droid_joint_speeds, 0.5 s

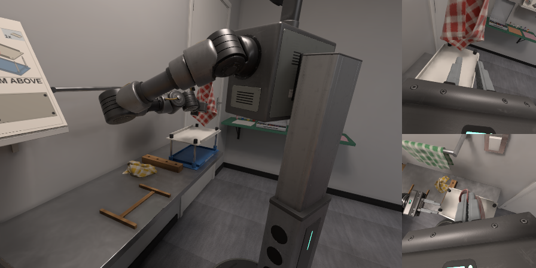R joints 128 33 -123 105 -25 14 -65, 603 -97 507, 37 62 -70, 86 -51 0, 2. L joints 52 43 -81 133 -3 -40 63, 472 32 316, 58 -75 -31, -79 -61 1, 28. Torso joints 869. Base. Camera -382 667 487, 76 -58 -28, -59 -81 7

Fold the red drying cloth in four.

[-0.07, -0.04, -0.05, -0.31, 0.14, 0.54, -0.44, 0.97, 0.07, -0.05, 0.00, -0.12, -0.08, 0.17, 0.06, 0.75, -0.003, 0.000, 0.000, 0.000]
